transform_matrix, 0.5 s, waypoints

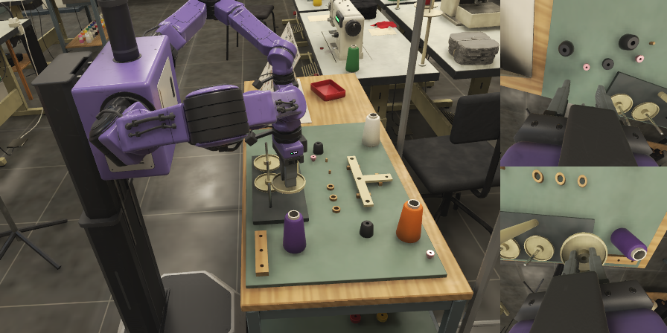R 419 -129 943, 0 0 -100, 24 -97 0, 23. L 446 256 920, 0 -1 -100, 12 -99 1, 50. Base. Camera 343 -995 1589, -2 82 -57, 100 -3 -8
right matrix: 0.971 0.238 0.001 0.419 0.238 -0.971 -0.003 -0.129 0.000 0.004 -1.000 0.943; gripper: 0.023
left matrix: 0.992 0.125 0.001 0.446 0.125 -0.992 -0.006 0.256 0.000 0.006 -1.000 0.920; gripper: 0.050
base: 0.000 0.000 0.000

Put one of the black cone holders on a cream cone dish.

right matrix: 0.971 0.238 0.000 0.417 0.238 -0.971 -0.003 -0.128 0.000 0.003 -1.000 0.942; gripper: 0.000
left matrix: 0.972 0.236 0.003 0.490 0.236 -0.972 0.002 0.313 0.003 -0.001 -1.000 0.869
